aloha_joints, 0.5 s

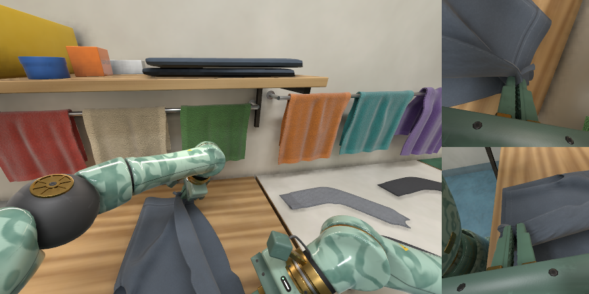R joints 69 52 -58 138 -101 64 -47, 370 -35 106, -14 82 -55, 98 19 3, 7. L joints 113 -4 -107 49 105 -104 17, 722 73 69, 36 40 -84, 85 22 48, 4. Torso joints 147. Base. Head -5 25. Camera 252 -8 459, 90 -8 -42, -9 -100 0
[1.973, -0.068, -1.866, 0.854, 1.830, -1.823, 0.295, 0.03, 1.196, 0.904, -1.005, 2.408, -1.761, 1.111, -0.816, 0.06, 0.147, 0.000, 0.000, 0.000, -0.088, 0.437]

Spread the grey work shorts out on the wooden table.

[1.933, -0.068, -1.837, 0.838, 1.780, -1.715, 0.277, 0.01, 1.159, 1.021, -1.030, 2.382, -1.737, 1.144, -0.970, 0.04, 0.147, 0.000, 0.000, 0.000, -0.088, 0.437]
